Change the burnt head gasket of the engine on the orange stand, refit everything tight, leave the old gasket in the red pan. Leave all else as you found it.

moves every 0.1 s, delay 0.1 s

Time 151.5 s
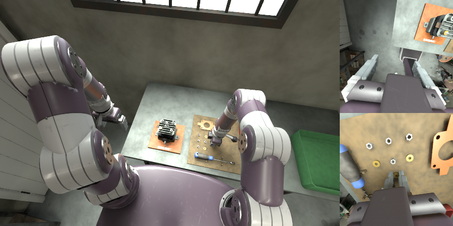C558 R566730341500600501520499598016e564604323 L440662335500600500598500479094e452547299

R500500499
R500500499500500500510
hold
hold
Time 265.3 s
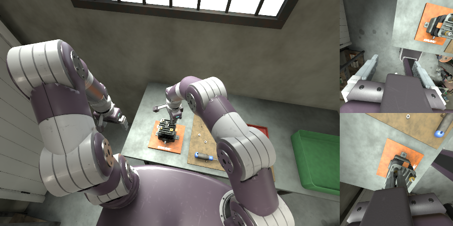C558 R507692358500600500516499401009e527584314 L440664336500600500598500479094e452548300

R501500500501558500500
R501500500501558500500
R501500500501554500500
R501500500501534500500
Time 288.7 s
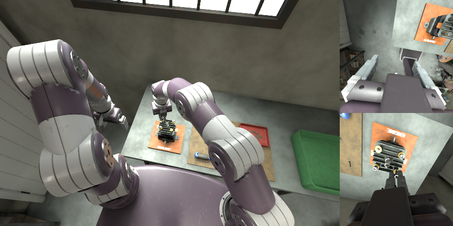C558 R492689361500600500403500475010e519588313 L440664336500600500598500479094e452548299

hold
R501500499
R501501499
R501502499
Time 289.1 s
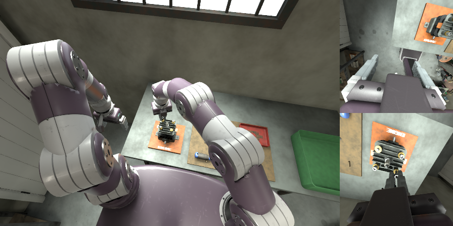C558 R492689361500600500403500475010e519588313 L440664336500600500598500479094e452548299

R501504499
R500505499
R500505499
hold
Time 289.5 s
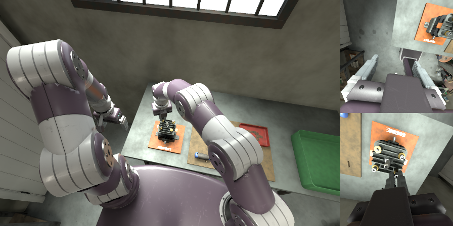C558 R492691361500600500403500475010e519590314 L440664336500600500598500479094e452548299

hold
hold
R501500499500525500500
R501500499500549500500
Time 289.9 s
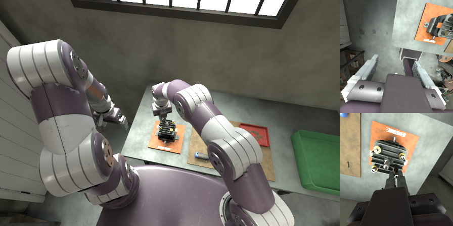C558 R492692361500600500401500489010e519590314 L440664336500600500598500479094e452548299

R501500499500559500500
R500500499500560500500
R500500499500560500500
R500500499500560500500
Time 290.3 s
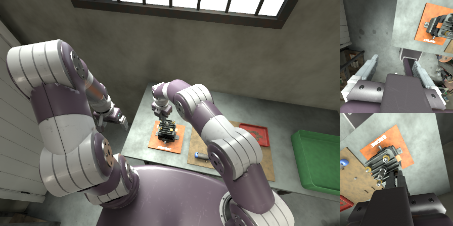C558 R492692361500600500437500577010e519590314 L440664336500600500598500479094e452548300

R500500499500560500500
R500500499500559500500
R500500499500559500500
R500500499500560500500
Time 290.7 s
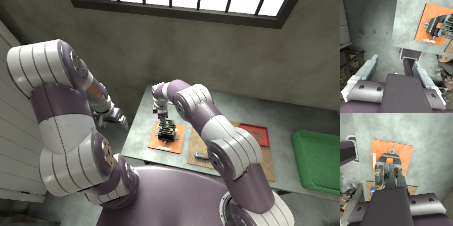C558 R492692361500600500508500600010e519590314 L440664336500600500598500479094e452548300

R500500499501561500500
R500500499501560501500
R500500499500559501500
R500499499500560501500
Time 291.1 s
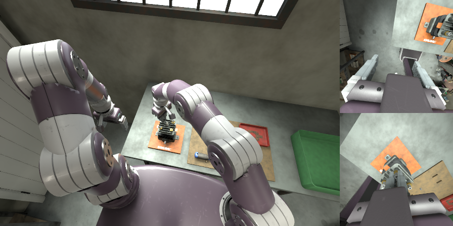C558 R492692361500600500583500556010e519590314 L440664336500600500598500479094e452548300

R500499500500560500500
R500499500500559500500
R500499500501560501500
R500499500501560501500
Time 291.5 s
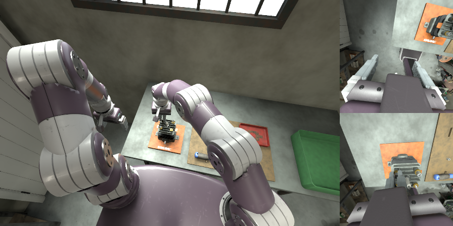C558 R492692361500600500591500460010e519590314 L440664336500600500598500479094e452548300

R500499500500559501500
R501499500500559500500
R501499499501559500500
R501499499501560500500
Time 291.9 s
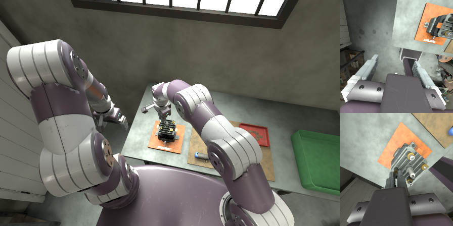C558 R492692361500600500527500404010e519590314 L440664336500600500598500479094e452548299

R501499499500560500500
R501499499500559500500
R501499499501559500500
R501499499501555500500
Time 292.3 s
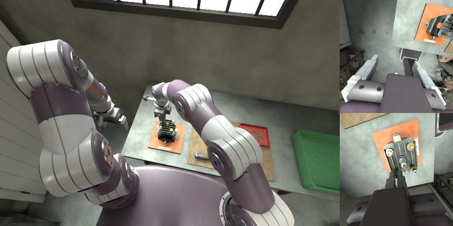C558 R492692361500600500451500413010e519590314 L440664336500600500598500479094e452548299

R501499499500534500500
R501499499500512500500
hold
hold
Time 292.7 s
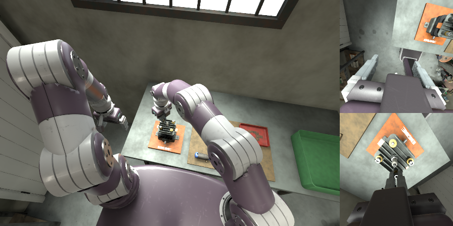C558 R492692361500600500427500431009e519590314 L440664336500600500598500479094e452548299

R501499499500476500510
R501499499500452500508
R501499499500443500500
R500499498500442500500
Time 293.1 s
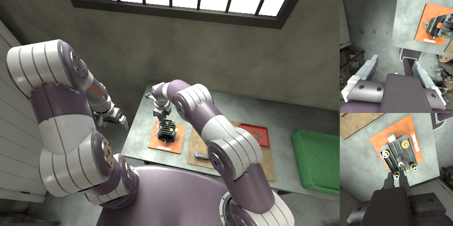C558 R492692361500600500475500403017e519590314 L440664336500600500598500479094e452548299

R500499498500442500500
R501499499500442500500
R501499499500442500500
R501499499500441500500
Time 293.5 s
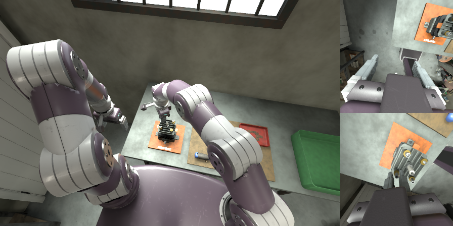C558 R492692361500600500567500425017e519590314 L440664336500600500598500479094e452548299

R501499499500442500500
R501499499500442500500
R501499499500441500500
R501499498500441500500
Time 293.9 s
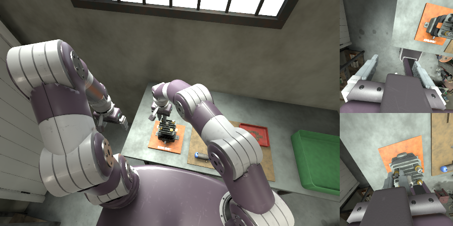C558 R492692361500600500600500504017e519590314 L440664336500600500598500479094e452548299

R501499498500442500500
R500499499500442500500
R500499499500442500500
R501499499500442500500
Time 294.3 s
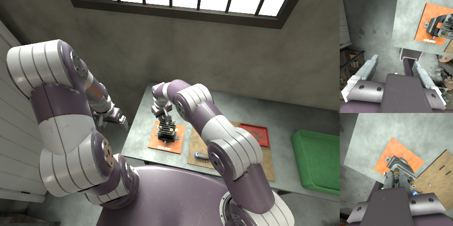C558 R492692361500600500570500571017e519590314 L440664336500600500598500479094e452548299

R501499499500442500500
R501499499501442500500
R501499499501441500500
R501499499500442499500
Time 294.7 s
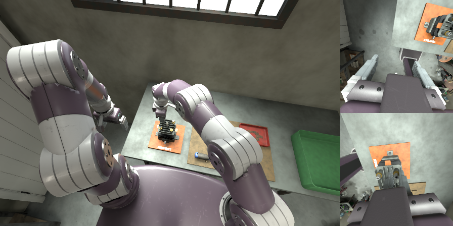C558 R492692361500600500479500598017e519590314 L440664336500600500598500479094e452548299

R501499499500442500500
R500499499500441500500
R501499499501442500500
R501499499501447500500
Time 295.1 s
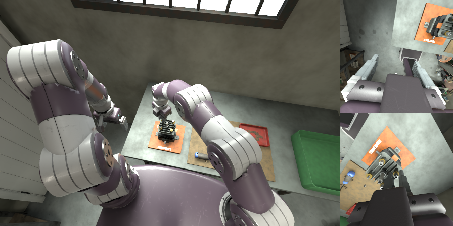C558 R492692361500600500417500556017e519590314 L440664336500600500598500479094e452548299

R501499499500466500500
R500499498500487500500
hold
R501499499
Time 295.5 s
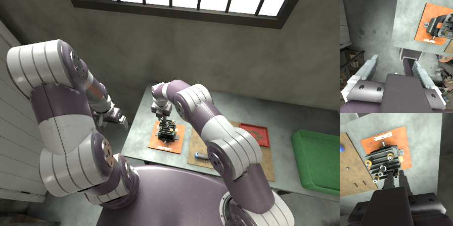C558 R492692361500600500404500528017e519590313 L440664336500600500598500479094e452548299

R501499499500505500483
R501499499500525501500
R501499499500546501500
R500499499500556500500
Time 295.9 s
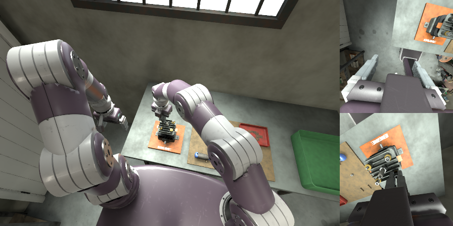C558 R492692361500600500420500560009e519590314 L440664336500600500598500479094e452548299

R500499499500558500500
R500499499500558500500
R500499499500559500500
R500499500500558500500
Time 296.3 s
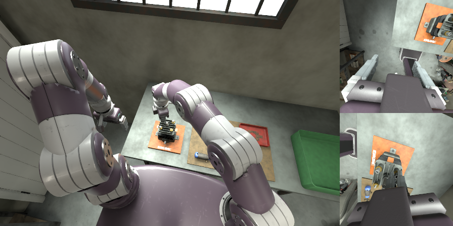C558 R492692361500600500495500600009e519590314 L440664336500600500598500479094e452548299

R500498500500558500500
R500498500500558500500
R500498500501558501500
R500498500501558501500
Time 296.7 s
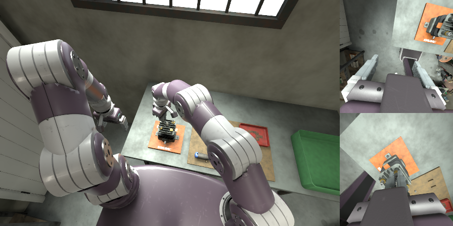C558 R492692361500600500580500560009e519590314 L440664336500600500598500479094e452548299

R500498500500558500500
R500498500500558500500
R500498500501558500500
R500498500501558501500
